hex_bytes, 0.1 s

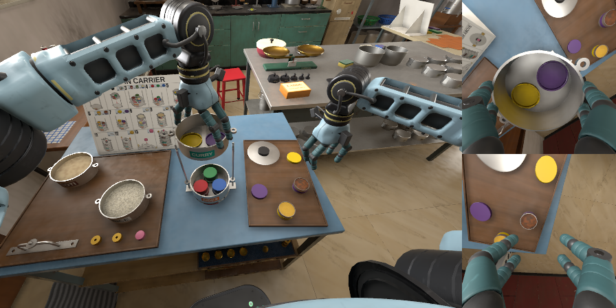R 272 405 345, 10 99 -8, 96 -7 29, 62, tips 18 -39 131, 19 39 131, -19 38 131, -19 -39 131. L -72 298 351, 0 100 0, 81 0 -59, 112, tips 19 70 128, 19 -73 127, -19 -73 127, -19 72 127. Base. Head -15 48. Camera 581, 0 75 67, 100 0 0

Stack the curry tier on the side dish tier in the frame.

8008008008008008007298008008008008008008008008008008008007F480C886800800800000800800800800800800800800800800800800800800800800800
